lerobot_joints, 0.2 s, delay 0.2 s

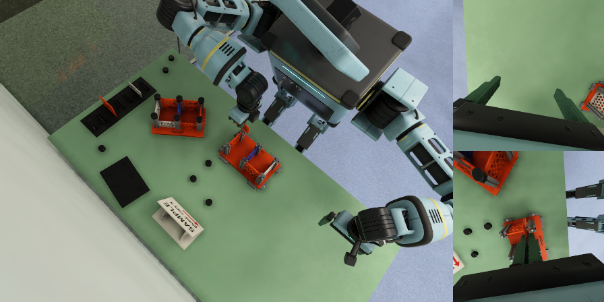R joints 144 27 -104 126 -71 75 4, 351 -76 142, 0 -1 -100, -100 0 0, 3. L joints 128 73 -89 113 97 -98 41, 439 385 151, 0 0 -100, 0 -100 0, 110. Torso joints 396. Base. Camera 799 163 1028, -34 -21 -91, -67 74 8
{"right_j1.pos": 144.5, "right_j2.pos": 26.6, "right_j3.pos": -104.5, "right_j4.pos": 126.5, "right_j5.pos": -71.0, "right_j6.pos": 75.3, "right_j7.pos": 4.4, "right_grip.pos": 3, "left_j1.pos": 128.1, "left_j2.pos": 72.9, "left_j3.pos": -89.4, "left_j4.pos": 113.3, "left_j5.pos": 97.1, "left_j6.pos": -98.5, "left_j7.pos": 41.0, "left_grip.pos": 100, "t1.pos": 396.3, "forward.pos": 0.0, "left.pos": 0.0, "turn_left.pos": 0.0}

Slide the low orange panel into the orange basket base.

{"right_j1.pos": 142.8, "right_j2.pos": 17.9, "right_j3.pos": -104.3, "right_j4.pos": 123.1, "right_j5.pos": -72.3, "right_j6.pos": 72.5, "right_j7.pos": 9.6, "right_grip.pos": 0, "left_j1.pos": 128.1, "left_j2.pos": 72.9, "left_j3.pos": -89.4, "left_j4.pos": 113.3, "left_j5.pos": 97.1, "left_j6.pos": -98.5, "left_j7.pos": 41.0, "left_grip.pos": 100, "t1.pos": 396.3, "forward.pos": 0.0, "left.pos": -0.1, "turn_left.pos": 0.0}
